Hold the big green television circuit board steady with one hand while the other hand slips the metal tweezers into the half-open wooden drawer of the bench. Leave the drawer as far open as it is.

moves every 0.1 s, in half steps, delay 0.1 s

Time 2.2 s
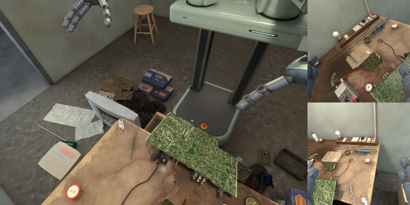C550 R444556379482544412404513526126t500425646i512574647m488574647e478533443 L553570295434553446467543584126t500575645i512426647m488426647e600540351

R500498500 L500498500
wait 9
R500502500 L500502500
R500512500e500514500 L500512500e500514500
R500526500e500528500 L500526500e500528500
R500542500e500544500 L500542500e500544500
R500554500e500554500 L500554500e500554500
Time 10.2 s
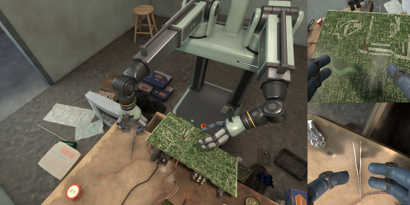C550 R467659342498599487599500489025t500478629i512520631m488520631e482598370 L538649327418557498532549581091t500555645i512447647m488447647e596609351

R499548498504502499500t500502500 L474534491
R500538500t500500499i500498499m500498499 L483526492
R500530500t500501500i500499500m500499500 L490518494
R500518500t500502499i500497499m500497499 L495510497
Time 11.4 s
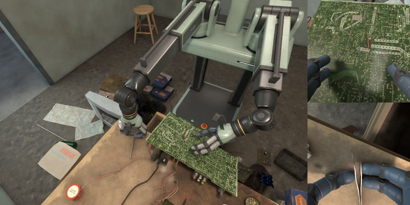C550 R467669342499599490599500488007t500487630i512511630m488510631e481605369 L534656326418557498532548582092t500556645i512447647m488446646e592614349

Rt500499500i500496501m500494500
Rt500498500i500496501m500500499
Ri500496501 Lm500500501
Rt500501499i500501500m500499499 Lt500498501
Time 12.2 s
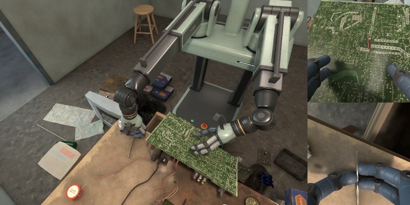C550 R467669342499599490599500488000t500490628i512506629m488505629e481605369 L534656326418557498532548582092t500556646i512447647m488446647e592614349

Ri500494498m500493497
hold
Rt500507497 Lt500498500
Ri500494497m500492496
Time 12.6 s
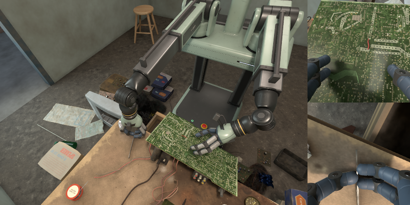C550 R467669342499599490599500488000t500490628i512505629m488504630e481605369 L534656326418557498532548582092t500556646i512447647m488446647e592614349

hold
R501492502
R501480504 Lt500498500m500500499
R503466510499494498500
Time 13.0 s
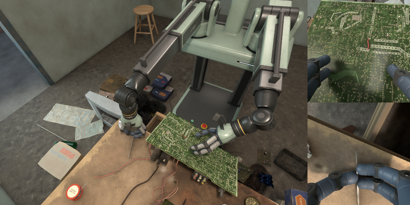C550 R467668342499599490599500488000t500490629i512505629m488504631e481604369 L534656325418557498532548582092t500555645i512447647m488445647e592614349

R508458521498484492500t500508496i500494497m500491495 Lm500501499
R513458538499474488500
R520466557497466482500
R525478574496462480500 Lm500500501
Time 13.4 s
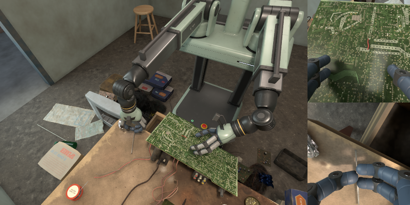C550 R469662348506599489600494501000t500490629i512505630m488504631e480599375 L534656325418557498532548582092t500555645i512447647m488446646e592614349

R530490585496460480500
R532500591496462480500
R534508590497464482500
R531512581498468484500
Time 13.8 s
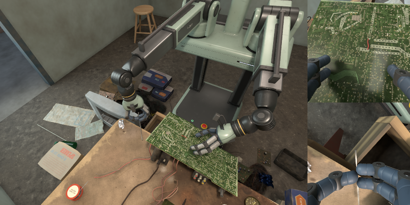C550 R475661362519598489596484523000t500490629i512505630m488504631e479599388 L534656325418557498532548582092t500555645i512447647m488446647e592614349

R524514562498474486500m500491493
R516510541499482490500
Lt500498501
R502502508
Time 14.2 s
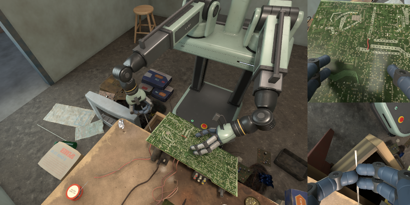C550 R478663371526596491591478534000t500490630i512505630m488504630e478601395 L534656325418557498532548582092t500555645i512447647m488446647e592614349

hold
hold
hold
R510506493506498492500
R521514488510496485500
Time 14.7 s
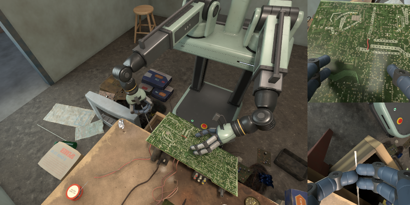C550 R478663371527596491591478535000t500490630i512505630m488504630e478602394 L534656326418557498532548582092t500555646i512447647m488446647e592614349

R532524481514492475500 Lt500498500
R539530476516490468500
R542532473514488463500
R546530470514484461500
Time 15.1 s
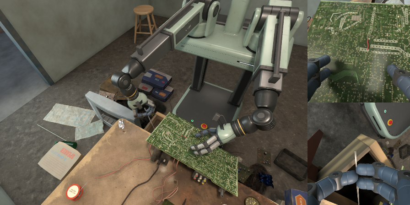C550 R484667368540592500585462536000t500490630i512505630m488504630e474609385 L534656326418557498532548582092t500555646i512447647m488446647e592614349

R543528469509482458500 Lt500499500
R541524470503480460500 Lm500500499
R534524474492480463500
R529524479483482469500
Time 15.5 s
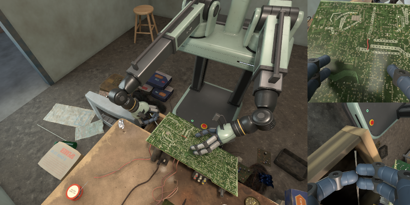C550 R491672363560580510570442542000t500490630i512505630m488504630e470619376 L534656325418557498532548582092t500555646i512447647m488446646e592614349

R522526483476486482500i500495498m500491494
R513528488476490494500 Lm500500501
R508528492475496507500
R505528495477500515500
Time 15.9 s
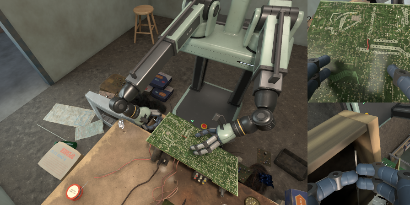C550 R495676361567574505560442555000t500490630i512505630m488504630e470624376 L534656325418557498532548582092t500555645i512447647m488446646e592614349

R502528493481502520500
R502530491482502524500
R499530490482504526500
R497528490485504527500
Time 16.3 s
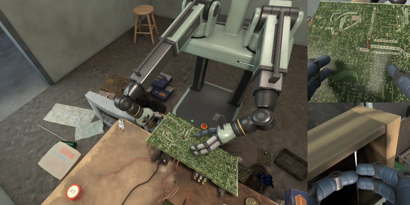C550 R495682359558582496566456561000t500490630i512505630m488504630e476625381 L534656325418557498531548582092t500555645i512447647m488446647e592614349

R495528491485506527500
R495526489485506529500
R495526489485506529500
R492526488488506530500
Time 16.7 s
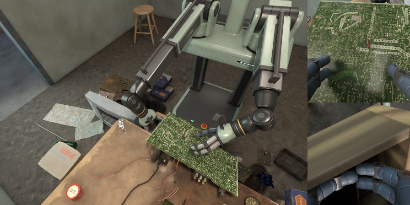C550 R494687357544589487574473561000t500490630i512505630m488504630e483625385 L534656325418557498531548582092t500555645i512447647m488446647e592614349

R492526488488506530500
R492526488490508530500
R492526488490508530500
R492524486490508530500
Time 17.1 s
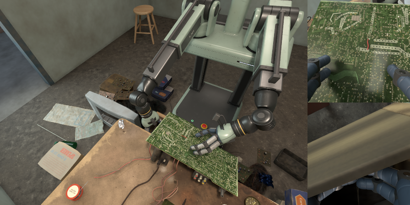C550 R493691355527594480579490560000t500490630i512505630m488504630e491626387 L534656325418557498532548582092t500555645i512447647m488446647e592614349

R492522488491506527500
R493520490492506523500
hold
hold
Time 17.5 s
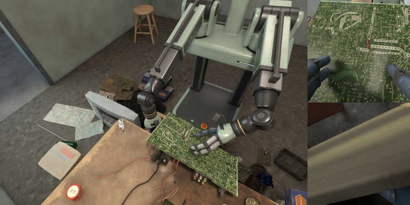C550 R491695353512596474582505557000t500490630i512505630m488504630e497628388 L534656325418557498532548582092t500555645i512447647m488446647e592614349

R498500499499502502500 Lm500500499
hold
hold
hold
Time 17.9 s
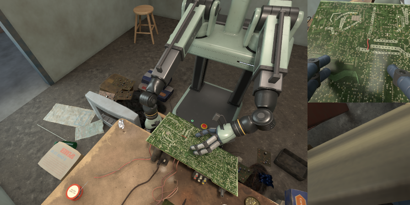C550 R491696353510596473583507556000t500490630i512505630m488504630e497628389 L534656326418557498532548582092t500555645i512447647m488446646e592614349

Rt500505498i500497499m500495497 Lm500500501
Rt500499500i500499500m500499500
Rt500498500i500502500m500502500
Rt500496500i500504500m500505500
Rt500492499i500511499m500512499
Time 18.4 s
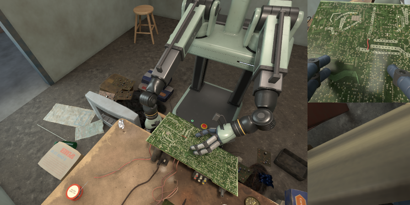C550 R491696353510596473583507556000t500488630i512506631m488504631e497628389 L534656325418557498531548582092t500555645i512447647m488446647e592614349

Ri500511499m500510500
Ri500508500
Rt500501500i500503501
R502494501501498496500
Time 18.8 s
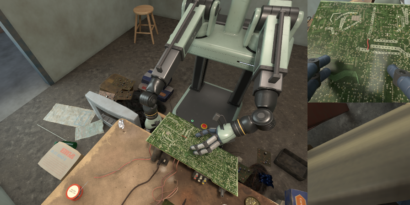C550 R491696353510596473583507556017t500481629i512516630m488514630e497628389 L534656325418557498531548582092t500555645i512447647m488446647e592614349

R505484505504494486500i500499500
R507474510507492475500i500499500
R510468514512490468500
R511466518514490463500
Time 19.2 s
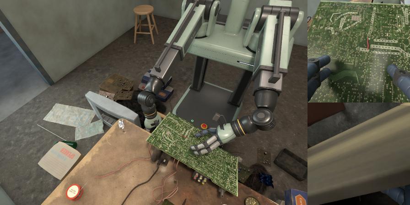C550 R492693354519595476581498559015t500484630i512516631m488515630e492626388 L534656325418557498531548582092t500555645i512447647m488446647e592614349

R511464518516490460500
R509462516516492460500
R508462514516492460500
R506462515518492462500 Lm500499500
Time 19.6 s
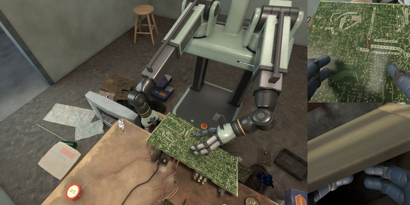C550 R494687357541590486575476561015t500484630i512515631m488515630e483625384 L534656325418557498532548582092t500555645i512447647m488446647e592614349

R504460513520492461500
R501458512521494465500
R499458511524496468500
R496458509526498474500
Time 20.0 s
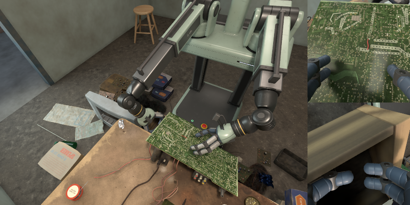C550 R496680359559580497565454560014t500484630i512515631m488515630e473624379 L534656325418557498532548582092t500555645i512447647m488446647e592614349

R492460508531502483500 Lm500500499
R485462513531508498500 Lt500499500
R478468517527516513500
R471472523518520528500 L502496499
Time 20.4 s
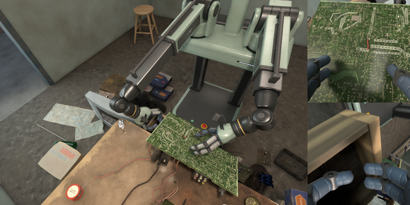C550 R494674362566575509562440550014t500484630i512515631m488515630e470621375 L534656325418557498532548582092t500555645i512447647m488446646e592614349

R462472527508522537500 L505484503
R459470530496522538500 L512466507m500500501
R457470531484522532500 L523448508t500500501
R459468532474524524500t500487501i500512500m500512500 L534432509t500501500
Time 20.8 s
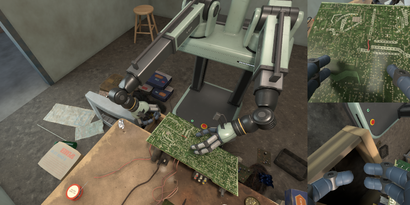C550 R488669366551586504579452539014t500484630i512515631m488515630e473611384 L535653326418557497532549581091t500555645i512447647m488446646e594610350

R464466533466524518500t500481503i500519503m500519503 L544420508
R467462538461524515500 L548414509
R468458542460524513500 L548416509
R471454546460524513500 L541426507
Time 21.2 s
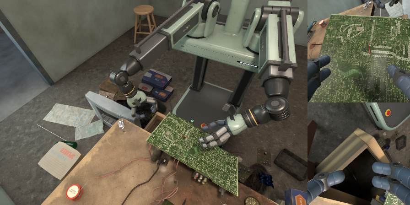C550 R481664371540590481588468535048t500467632i512532633m488531633e475605403 L542640327418557497531549581092t500556645i512447647m488446647e600600353

R472450549460524513500 L533444505
R475444553460524513500 L521462502
R476440557460524513500
R482444553463522510500
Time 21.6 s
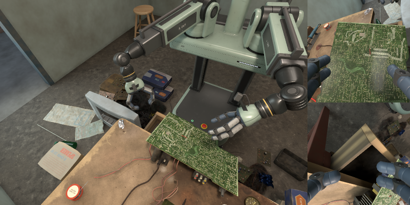C550 R476655379529585455594482528052t500465633i512534634m488534633e479600423 L547631328418557497531549581092t500556645i512447647m488446647e604594354

R486454546469518509500
R492468531479512506500
R495480518
R498492507
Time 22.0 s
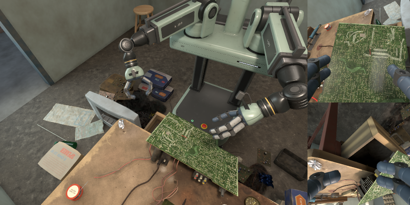C550 R474648386520577440597491521052t500465633i512534634m488534633e483598436 L547630328418557497531549581092t500556645i512447647m488446647e604594354

hold
hold
hold
hold
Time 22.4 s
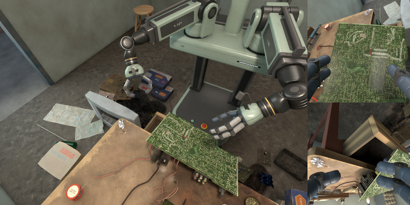C550 R474648386519577439598492520052t500465633i512534634m488534633e483598436 L547631328418557497531549581092t500556645i512447647m488446647e604594354

hold
hold
hold
hold
